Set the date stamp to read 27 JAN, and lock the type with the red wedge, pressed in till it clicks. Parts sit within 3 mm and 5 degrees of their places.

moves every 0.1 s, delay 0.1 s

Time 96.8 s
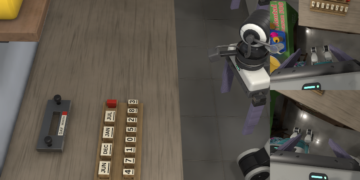C548 R575692488500600500478500597128e614650548 L557701410500600500477500597128e617650369

hold
B502500504
B508500514
B517500527
B526501540
L499501498 B532502552
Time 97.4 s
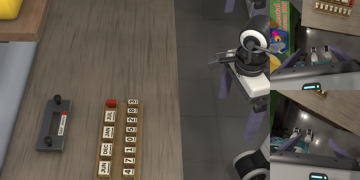C548 R569692482499600500472500596128e607650545 L555701403500600500472500596128e617650366

R499500498 B537502561
B542502568
B545503572
B545503574
L501500499 B544503573
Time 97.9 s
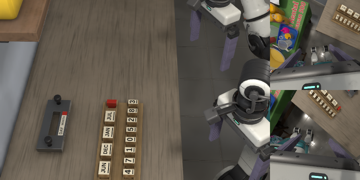C548 R542692450500600500449500586128e566649522 L549701371500600500449500586128e619650351

B542503569
B538503562
B533502554
B526501544
B519500531
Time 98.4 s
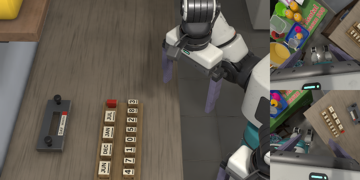C548 R527692417500600500431500573128e530649489 L551701341500600500431500572128e624650336

L500499502 B511500518
R500500502 L499499502
hold
hold
R500500500
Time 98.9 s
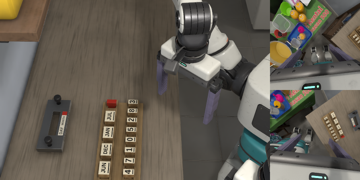C548 R524692408500600500427500568128e522649479 L552701334500600500427500568128e625650333

hold
hold
R498503502500504500460
R496507505500508500460
R493513509500515500460
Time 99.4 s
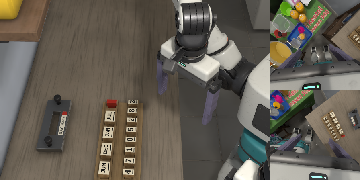C548 R523693409500600500430500571128e522650480 L552701334500600500427500568128e625650333

R489518512500522500500
R486523516500527500460
R485525517500530500460
R485526518500531500460
R485526518500532500460
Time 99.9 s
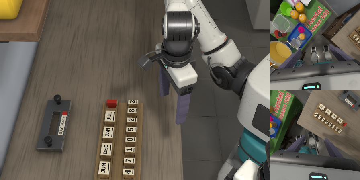C548 R517704416500600500464500593088e522654489 L552701334500600500427500568128e625650333

R485526518500532500460
R485526518501531500477
R485526518501531500500
R485526518500532501500e504511517
R484526518500532501500e506510516
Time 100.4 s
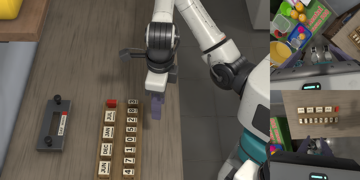C548 R508720427500600500530500596046e521662499 L552701334500600500427500568128e625650333

R485526518500531500500e505511515
R485526518500531500500
R485526518501531501500
R484526518501532501500
R484526518500532500500e511501508
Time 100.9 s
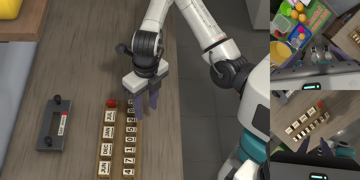C548 R501733436500600500575500567046e524668507 L552701334500600500427500568128e625650333

R485526518500531500500
R486525518501531501500
R486523517501529501500
R488520514500524500500
R491514510500517500500
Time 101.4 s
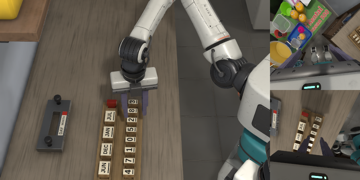C548 R492748446500600500600500509046e529667510 L552701334500600500427500568128e625650333

R495508506500510501500
R498504503500505501500
hold
hold
hold
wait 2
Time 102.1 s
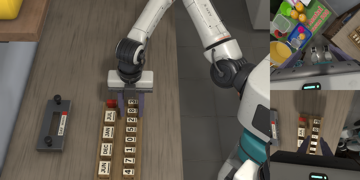C548 R490751449500600500600500495046e530667510 L552701334500600500427500568128e625650333

hold
R500505500500500500495
R500511499
R500517499
R499521500
R499518500
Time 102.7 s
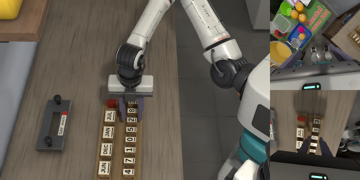C548 R490756448500600500600500495041e528668510 L552701334500600500427500568128e625650333

R500513500
R501506500
R500502500
hold
R500500500500500500460
hold
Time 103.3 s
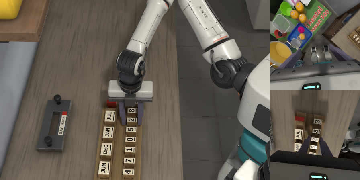C548 R490762448500600500600500495041e526669510 L552701334500600500427500568128e625650333

hold
hold
hold
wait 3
R500494500
R499487500
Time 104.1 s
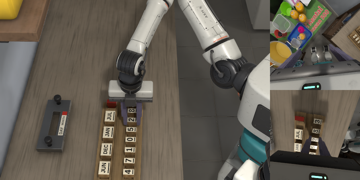C548 R490762448500600500600500495031e526669510 L552701334500600500427500568128e625650333

R499476500e508492499
R497468499
R484468498
R469475496
R458488494
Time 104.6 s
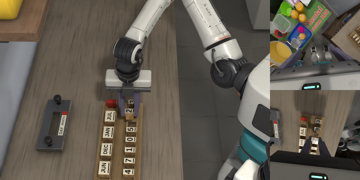C548 R489750448499600500600501495031e529666509 L552701334500600500427500568128e625650333

R452498493
R450503493
R449503494
R449503493e474503471
R449503493
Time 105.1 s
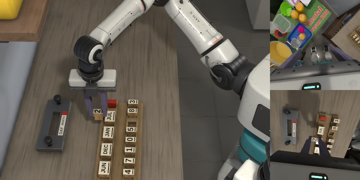C548 R462746445501600500600499495031e513670499 L552701334500600500427500568128e625650333

R448502493
R449502493
R454502494
R460502494
R471501495
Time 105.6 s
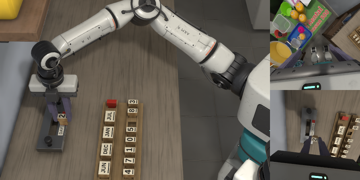C548 R435747442501600500600499495031e499674479 L552701334500600500427500568128e625650333

R483501497501499501500
R492500499
R497499499500500501500
R499499499
hold
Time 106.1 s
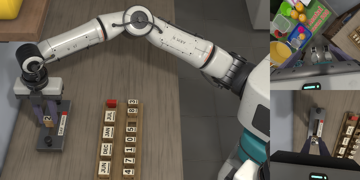C548 R426748441501600500600499495031e495677470 L552701334500600500427500568128e625650333

hold
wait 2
R500506501
R499512501
R499518502
R499521502
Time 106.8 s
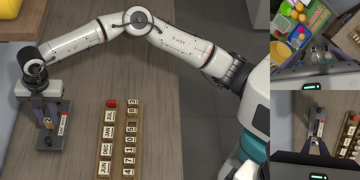C548 R426751441500600500600500495031e495677471 L552701334500600500427500568128e625650333

R499520502
R499517500
R500514499
R501513499
R500511500
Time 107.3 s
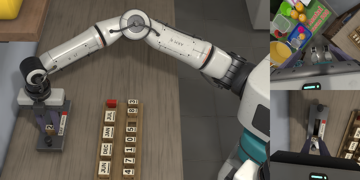C548 R426761441500600500600500495031e493681471 L552701334500600500427500568128e625650333

R500509500
hold
hold
hold
R500502500500500500515
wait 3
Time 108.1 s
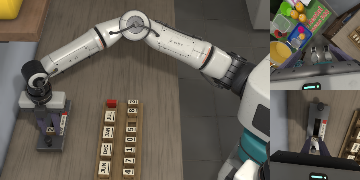C548 R426764441500600500600500495031e493682472 L552701334500600500427500568128e625650333

hold
hold
hold
hold
R500494500
R500487499
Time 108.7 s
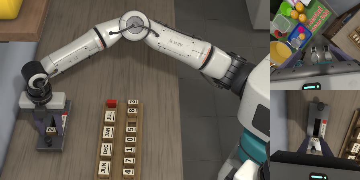C548 R426764441500600500600500495046e493682472 L552701334500600500427500568128e625650333

R503476498
R509469495
R524476489
R538488483
R545496480
